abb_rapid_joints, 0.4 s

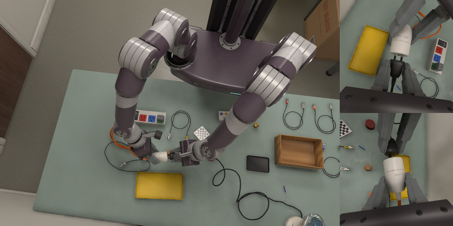R joints 18 26 35 94 64 40 -10, 471 -186 220, 24 53 -81, 84 31 45, 39. L joints -27 26 40 83 75 25 69, 448 -110 218, 14 -53 -83, -94 -34 6, 27. Torso joints 781. Base. Camera 579 -98 1175, -30 -8 -95, -25 97 0
T_ROB_R: MoveAbsJ [17.8,26.5,34.7,93.7,63.9,39.9,-10.1], vmax, fine, tool0;
T_ROB_R: g_MoveTo 38.6;
T_ROB_L: MoveAbsJ [-26.8,26.0,40.1,83.1,74.7,25.3,69.4], vmax, fine, tool0;
T_ROB_L: g_MoveTo 27.4;
Set_torso [781.3];
Set_base [0.0,0.0,0.0];

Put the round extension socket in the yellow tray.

T_ROB_R: MoveAbsJ [17.7,26.5,34.8,93.7,64.1,40.1,-10.4], vmax, fine, tool0;
T_ROB_R: g_MoveTo 1.4;
T_ROB_L: MoveAbsJ [-27.1,26.5,39.5,82.7,74.5,25.4,70.1], vmax, fine, tool0;
T_ROB_L: g_MoveTo 18.0;
Set_base [0.1,0.1,0.0];
